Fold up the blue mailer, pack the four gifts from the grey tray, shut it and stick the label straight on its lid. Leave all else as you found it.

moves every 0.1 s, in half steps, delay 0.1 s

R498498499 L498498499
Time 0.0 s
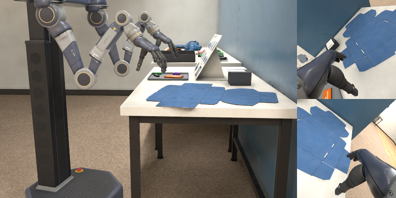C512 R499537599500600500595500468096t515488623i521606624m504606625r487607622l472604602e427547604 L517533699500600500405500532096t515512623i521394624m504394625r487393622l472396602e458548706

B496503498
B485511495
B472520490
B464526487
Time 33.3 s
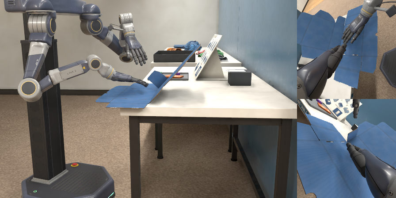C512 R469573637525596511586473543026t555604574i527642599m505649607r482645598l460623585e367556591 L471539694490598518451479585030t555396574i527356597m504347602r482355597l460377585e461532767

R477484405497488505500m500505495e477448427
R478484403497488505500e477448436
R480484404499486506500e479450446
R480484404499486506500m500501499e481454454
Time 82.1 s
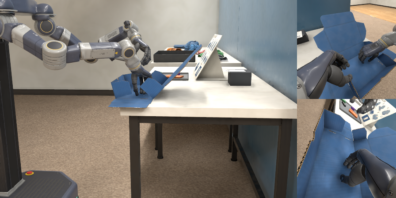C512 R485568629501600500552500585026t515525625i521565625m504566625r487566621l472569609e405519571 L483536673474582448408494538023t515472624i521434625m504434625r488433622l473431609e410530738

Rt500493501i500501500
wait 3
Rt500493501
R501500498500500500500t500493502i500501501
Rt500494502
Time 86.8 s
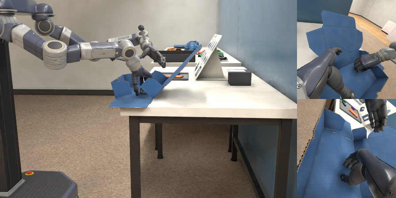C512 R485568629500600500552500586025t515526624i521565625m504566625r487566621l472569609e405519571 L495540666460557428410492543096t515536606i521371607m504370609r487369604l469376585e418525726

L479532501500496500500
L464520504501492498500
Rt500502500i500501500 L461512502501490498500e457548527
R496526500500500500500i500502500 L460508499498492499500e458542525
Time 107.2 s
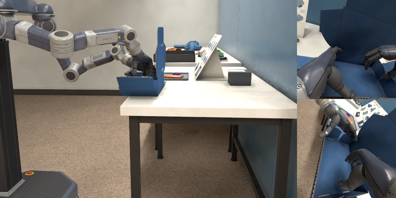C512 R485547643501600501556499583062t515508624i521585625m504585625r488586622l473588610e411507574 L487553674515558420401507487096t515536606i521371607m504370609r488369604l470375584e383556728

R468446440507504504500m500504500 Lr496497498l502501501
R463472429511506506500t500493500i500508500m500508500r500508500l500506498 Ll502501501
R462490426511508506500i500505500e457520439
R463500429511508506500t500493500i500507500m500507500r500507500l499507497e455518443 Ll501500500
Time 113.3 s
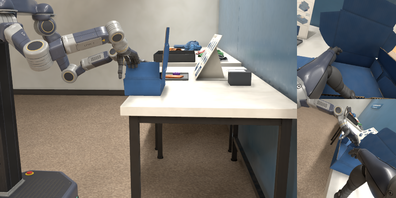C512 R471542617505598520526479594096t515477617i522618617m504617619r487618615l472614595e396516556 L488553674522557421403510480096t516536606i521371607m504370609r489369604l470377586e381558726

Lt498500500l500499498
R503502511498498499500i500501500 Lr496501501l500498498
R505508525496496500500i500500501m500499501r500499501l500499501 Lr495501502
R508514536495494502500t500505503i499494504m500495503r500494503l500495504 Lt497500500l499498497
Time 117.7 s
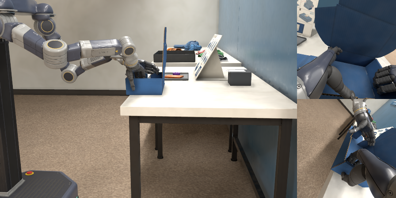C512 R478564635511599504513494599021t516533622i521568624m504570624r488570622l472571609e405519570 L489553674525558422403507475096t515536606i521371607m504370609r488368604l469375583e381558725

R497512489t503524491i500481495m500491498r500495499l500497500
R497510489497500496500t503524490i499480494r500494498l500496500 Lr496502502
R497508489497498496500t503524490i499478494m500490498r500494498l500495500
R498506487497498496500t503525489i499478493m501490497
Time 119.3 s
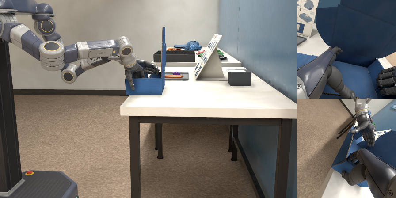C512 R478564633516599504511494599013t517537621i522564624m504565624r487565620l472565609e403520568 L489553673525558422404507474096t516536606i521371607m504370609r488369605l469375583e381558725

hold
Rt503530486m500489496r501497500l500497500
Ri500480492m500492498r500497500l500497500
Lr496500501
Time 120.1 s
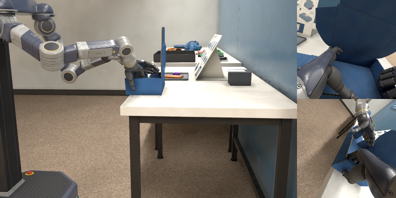C512 R478563632516599504511494599003t518540622i530557624m505559623r488560620l473561609e403520568 L489553674525558422404507474096t515537606i521371607m504370609r487369605l469375583e381558725

Lr497500500l501501502
Ri491477489m500491496r500498500l501499500
hold
Rt504530484i497478490 Ll501501501
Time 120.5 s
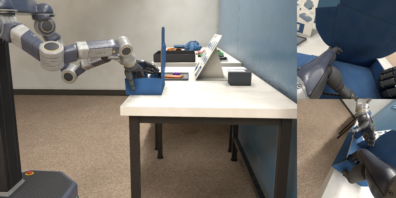C512 R478563632516599504511495599004t515540622i523558625m505559624r488561621l473561609e403520568 L489553673525558422404507474096t515537606i521371607m504370609r487369605l469375583e381558725

hold
Rt504523489i499483492m500492496l501499500
R500500500t504517493i503487495m500494498l500499500 Ll502501501
Rt502508497i502494498m500497499r500499500 Lr497501500
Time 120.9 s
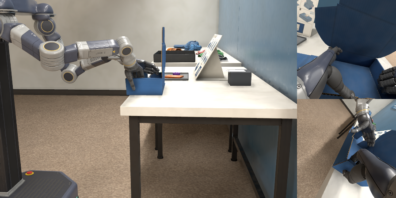C512 R478563632516599504510495599004t514540622i518558625m505559624r488561621l473561609e403520568 L489553673525558422404507474096t515537606i521371607m504370609r487369604l469375583e381558725

R498502499t499500500i498500500m500501500r500501500l499500500 Lt497498501
Rt499500500i498501500l500501500 L495500506500512500500
Rr500501500 L489486512500528500500
L488462514503536499500r498500500
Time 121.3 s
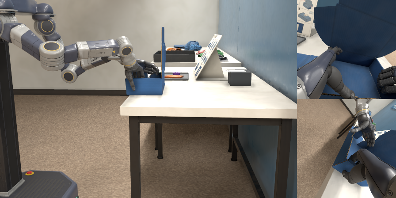C512 R478564632516599504511494599008t514538623i517560625m504561624r488562621l473562609e403520568 L488553674520558421402506480096t514535607i521371607m504370609r486370604l469375583e382557727

Ri499499500 L488442505506536497500t500499501i500501501m500502501r500501502l501502502
Rt501502499r500499500 L489452487514532494500t502500501m500501501r502504504l501502503
R496500500m500498500r500498500 L490476472521528491500t503493505i500504503m500503501r503506505l501503504
R491500486m500497500 L493494462525526491500t502498503i500504504m500504504l501502502
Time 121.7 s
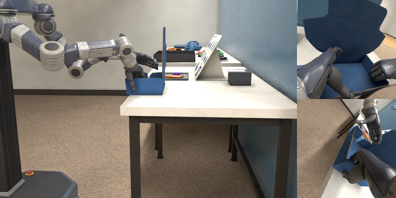C512 R478564632516599504511495599008t514538623i517560625m504561624r488561621l473562609e403520568 L485544674502564423401510506096t513534608i521371608m504371609r486372607l470377586e391550733

R484500467t501502499 L493500458526526489500t501497503i500505504m500504504r501505504l501504504e538470509
R479500453 L493500458527524487500t501500502i500504504m500503504r500504504l501504505
R478500452 L494498456527524487500t500496503i500505504m500505504r500504504l501504504
R479498453t501503498i500499499e477502470 L494498456526524489500t500492506i500505504m500505504r500505504l500503503
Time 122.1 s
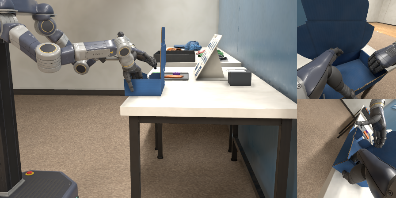C512 R475564625516599504511495599007t514537622i516559625m504560624r488560621l473562609e398522562 L484545665494578438405514527096t515531612i521377613m504376614r487378612l472383593e400544734

R479500453m501497498 L495498457526524489500t500495503i500506504m500506504r500506504l500504503
R479500453t501504498 L495496457526524489500t500493505i500506504m500505504r500506504l500504504
R478498455t501496502i504501501m500501501r500497501l499497500 L495494457526524489500t500493504i500505504m500505504r500506503l500504503
R484498467t501500501i504498500m499500501r500496501l499496500 L495496454527524487500t500493504i500505503m500505503r500505503l500504503
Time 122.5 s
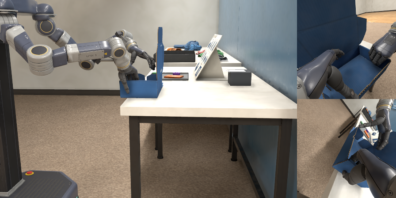C512 R471564615516599504511494599007t514538621i517559624m505559624r488560621l473562609e393523556 L483545657491590457413514547096t515523617i521384618m504382619r488385617l472388597e408536731

Rt502507499i503495499m499498500 L495496454527524487500t500498500i500506503m500507504r500505503l500505503
Rt502512497i501493498m500497499r500497499l500498500 L495496453526524489500t500493504i500507504m500506503r500504503l500505504
Rt501507498i500496499r500497499 L497496449526522489500i500504503m500505503r500505502l500505503
Rt500504499i500497499m500499500 L497498437527522487500t500496503i500505503m500505503e538454457
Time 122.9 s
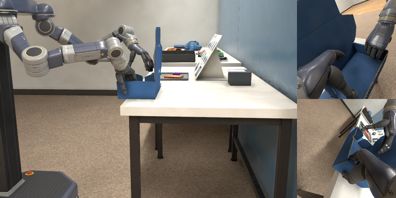C512 R470564612516599504511494599006t515537623i521557625m504558624r488558622l472559609e392523555 L483544647493597477424510565096t515516621i521390622m504390623r488390621l472393601e417528724

Rt500501500i500499500r500498499l500499500 L497502424526524484500t500495501i500505502m500502501r500503501e538452445
Rt500500501m500500501 L498508409523522482500t500489503i500508503m500504501
Rt500499500i500501500m500501500 L496512399521518482500t500499500i500501500m500502500l500501501
Rr500499500 L496510426514510487500
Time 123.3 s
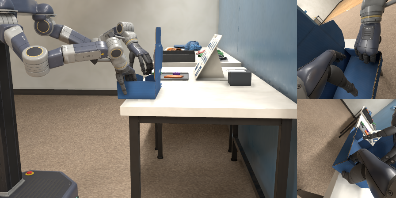C512 R470564612516599504511495599008t515535624i521558625m504558625r487557622l472558610e392523555 L483546630502600497437504578096t515507624i521397625m504394625r488394622l472396602e424519710

R498498499t500501500i500499500m500499500l500499500 L498502470504504493500
Rt500501500 L499500497
Ll500499500
Rt500501500
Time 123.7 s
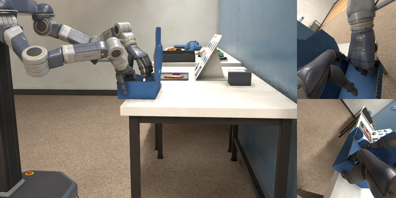C512 R470564612516599504511495599009t515534624i521557625m504558625r487557622l472557610e392523555 L483547623507600501440503580096t515512623i521395624m504395625r488394622l472397603e424518707

Rr500499499l500499500
Rt500501500
L497500505
Rl500499499 Ll500499499
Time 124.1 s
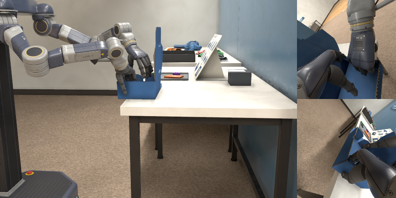C512 R470564612516599504511494599009t515534624i521557625m504558625r487557622l472557610e392523555 L483547623507600501440504580096t515512623i521395624m504395625r488394622l472397603e424518707

Rt500501500
L497498501
hold
L498498499
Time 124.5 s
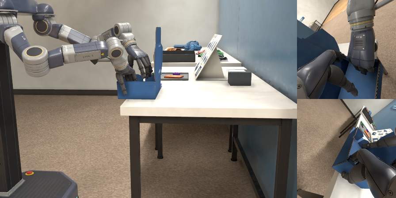C512 R470564612516599504511495599009t515534624i521557625m504558625r487557621l472557609e392523555 L483547623507600501440504580096t515512623i521395624m504395625r488394622l473399604e424518707

L498502495500504500500
L497506492500506500500
L497514496
L498520504
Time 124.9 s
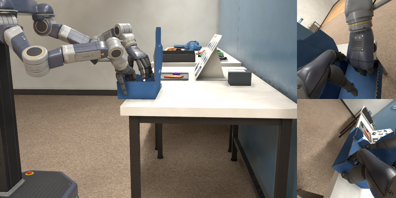C512 R470564612516599504511494599009t515534624i521557625m504558625r487557621l472557609e392523555 L483549622506600501442503581096t515512623i521395624m504395625r488394622l473399604e424519706

L499522506
L499520506
L499518506i500501501
Rt501506498i500498499m500499499
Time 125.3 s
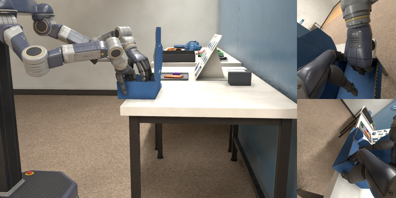C512 R470564612516599504511495599009t515534625i521557625m504558625r487557621l472557609e392523555 L483551622508600499442506582096t515512623i521392623m504395625r488394622l473399604e423521707

Rt502520492i500490496m500495498r500498499 Li500504501
Rt505534483i499483492m500491496r501496498l501499500 Li500505501
Rt506540477i499479490m500490495r501495498l501498500 Li500505501
Rt503526488i499487494m500494497r501497499 Li500505502
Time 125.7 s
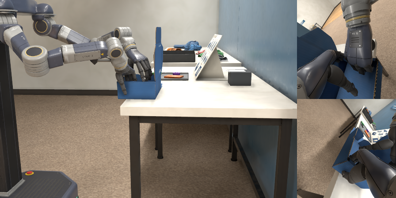C512 R470564612516599504511495599004t515537623i520556624m504556624r488556621l472557609e392523555 L483551622508600498442506582096t515512623i521393623m504395625r488394622l473399604e423521707

Rt501505498i501497499m501499499r500499500l500499500 Li500506502
Rt500497500i501501500m501501500r499501500l500501500 Li500507502
Rt500496500i501503500m501503500r499503500l500503500 Li500508502
Rt500496500i500504500m500504500r500504500l500502499 Li500510503
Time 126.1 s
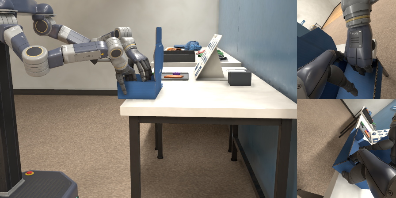C512 R470564612516599504511494599009t515534623i521558625m504558624r487558621l472557609e392523555 L483551622508600498442507581096t515512623i521394623m504395625r488394622l473399604e423521707

Rt500494500i500506500m500506500r500508500l500506500 Li500512503
Rt500491501i500510501m500509501r500511500l499512500 Li499514504
Rm500508501r500509500l499512500 Li500514503
Rm500506501l500509500 Li500514503
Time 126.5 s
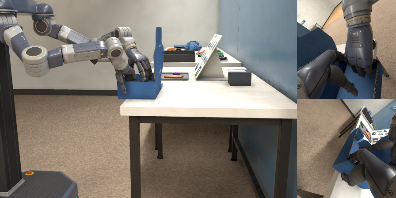C512 R470564612516599504511494599026t515526624i521567625m504567625r487568621l472568609e392523555 L483551622508600497442507581096t515512623i521397625m504395625r488394622l473399604e423521707

Li500513503
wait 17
Li501512502
Li501512502
Li501512502
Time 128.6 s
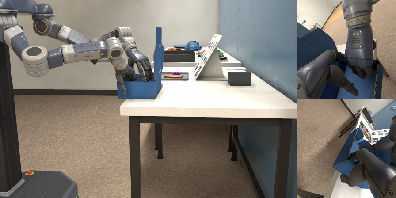C512 R470564612516599504511494599030t515524624i521569625m504569625r487570621l472572609e392523555 L483550622508600497442507581096t515512623i521398625m504395625r488394622l472398603e423521707

Li500513503
hold
hold
Li500512503
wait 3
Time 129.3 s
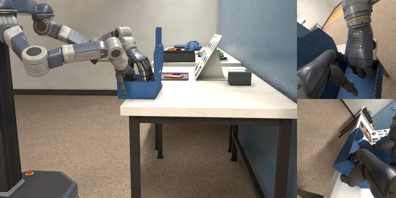C512 R470564612516599504511494599030t515524624i521569625m504569625r487570621l472572609e392523555 L483550622508600497442507581096t515512623i521398625m504395625r488394622l472398603e423521707

L497482523505498507500
R499492502 L495450545502494513500e511472522
R499452502 L494446571493490517500i500505501e505482546
R499408502 L493464596489486521500i500490498
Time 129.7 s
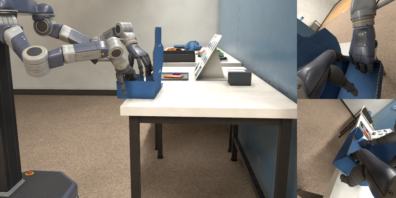C512 R470560612516599504511494599030t515524624i521569626m504569625r487570621l472572609e392521554 L483543630501600496439504579095t515512623i521409628m504395625r488394622l472397603e424519713

R500398504499502502500e520448492 L492478606486484522500i500487497
R504414509498506504500t500496500i500504500m500504500r500504500l500504500e523448499 L490480605484482523500i500489497
R510450514499510506500t500494500i500506500m500506500r500506500l500506500e523464508 L487486604481482524500
R518484518501514507500t500496500i500503500m500503500r500503500l500503500 L483492602479482523500t500501500i500495498m500498500r500498499l500497498
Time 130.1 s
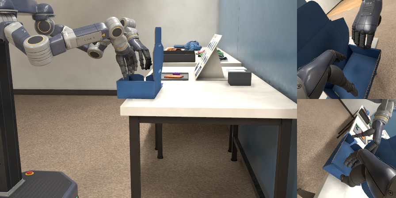C512 R471542613514599502515495599036t515522624i521572626m504572626r487573621l472575609e397511554 L480539653486598483428502570096t515512623i521398626m504395625r488394622l472397603e418524728

R521500520500514509500t500493500i500507500m500507500r500507500l500506500 L478498594478482520500t500506498i500491496m500494498r500494497l500493496
R521504520500516509500t500497500i500503500m500503500r500503500l500503500 L474502585476482519500t500502500i500494498m500498500r500498499l500497498
R518504521498516508500t500491500i500509500m500509500r500509500l501506500 L470506579475484518500t500509496i500485493m500493496r500493496l500494496
R519502519498514508500t501497500i500502500m500502500r500502500l500502500 L467508575473484517500t500501499i500496498m500500499r500499500l499497498e444542534
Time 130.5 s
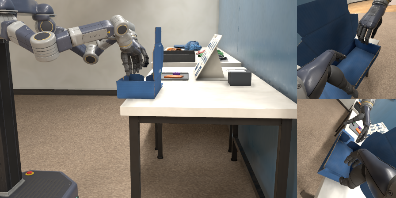C512 R476543618507600501527497596048t514516624i521578626m504578626r487579621l472580609e401509558 L474539671476590463419503559096t515516622i521392623m504390624r488390620l473395602e407534738

R521502520500514509500t501490500i500509500m500509500r500509500l501507500 L467506573473484517500t500507495i500488493m500492494r500492495l500493495e442538529
R520504522500518509500t500497500i500502500m500502500r500502500l500504500 L469506572473482517500t500502498i500499498m500499499r500499500l499496497e444538521
R523510539499524506500t500491500i500509500m500509500r500509500l500509499 L469506572474482516500t500506496i500488492m500491494r500492494l500493495
R528518555499528502500 L469504572474484516500i500494495m500496498r500497498
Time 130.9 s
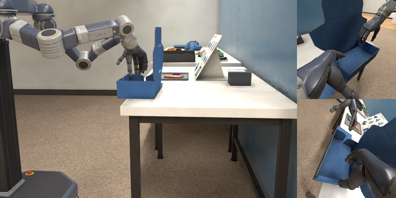C512 R481544623500600500540500592062t515509624i521585626m504585626r487585621l472588609e406507564 L467540686473577442412504547096t515521618i521387621m504385620r488384617l472390598e394543743

R526546554500524500500 L471504573473484517500t498510494i500487491m500488492r500490492l499491492
R518578539500518500500e508526529 L469508572473484517500t499506497i500497498m500498499r500498498l499496496
R510592519500510500500 L465518572476484517500t501509493i500491492m500491493r500492493l497490490
R505590503 L461534570479486514500t502507493i500493493m500493494r500492493
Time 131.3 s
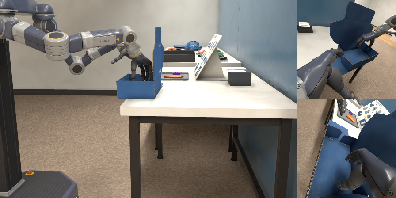C512 R486559632499600499553501585072t515504624i521590626m504590626r487591621l472592608e408512570 L461542701473560424406501534096t514530613i521377614m504377615r488377611l472384593e382550743

R501576498 L460558560486492509500
R499558497 L459576549494498503500l499496495
R498532499 L459588540t499501499m500499499
L465586533t499501499e464516486
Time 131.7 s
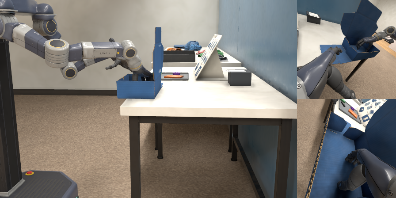C512 R486568633501600501553499585071t515503624i521590626m504589625r487591621l472591608e407518573 L452557713474553419405500530096t516536607i521370607m504370609r487369604l470376585e372556738

L479554518e478508495
Rm500502500 L495518506
Ri500502500m499503501
Rm499504501
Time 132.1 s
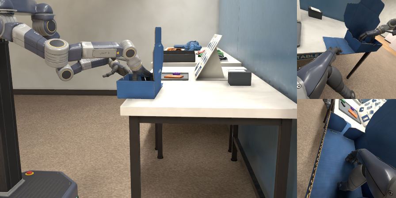C512 R486568633501600501553499585071t515503624i521589626m504589625r487591621l472591608e407518573 L449564715474553419405500531096t515536606i521370607m504369608r487369604l470376585e369557738

hold
hold
Rt501501501i500503499m499505501 L504498497
hold
L504500497
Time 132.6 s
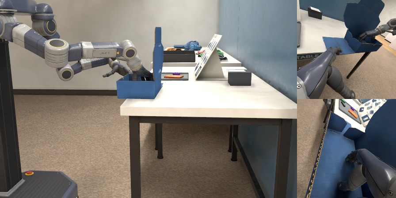C512 R486568633501600500553499585072t515503624i521591625m504589625r487591621l472591608e407517573 L449564715474553420405500531096t515536606i521370607m504369608r487369604l470376585e369557738

Ri500500501m499506501 L501500498
Rm499507501
Ri500498500
Ri500498500m499508502 L500518500492496503500
